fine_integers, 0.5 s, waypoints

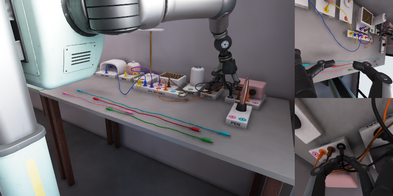R 729 -392 855, 20 -25 -95, 44 89 -14, 0, tips 0 -14 145, 23 101 130, 0 4 146, -23 100 131. L 482 277 1023, 31 -46 -83, 0 -88 48, 40, tips 0 30 129, 23 -103 129, 0 -28 131, -23 -102 130. Base. Camera -255 -529 1180, 77 50 -39, 54 -84 -1
72945,-39191,85494,6192,28035,-2930,0,0,-1380,14456,2303,10122,13021,0,356,14639,-2303,10020,13119,48201,27686,102290,26104,1046,4205,4031,0,2982,12914,2303,-10261,12885,0,-2819,13098,-2303,-10229,12953,0,0,0

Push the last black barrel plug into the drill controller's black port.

72918,-39230,85457,6201,28040,-2933,0,0,1711,12636,2303,8957,13925,0,-3837,11106,-2303,8833,14031,48212,27675,102294,26104,1047,4205,4054,0,3006,12969,2303,-10198,12926,0,-2827,13089,-2303,-10261,12937,13,-7,0
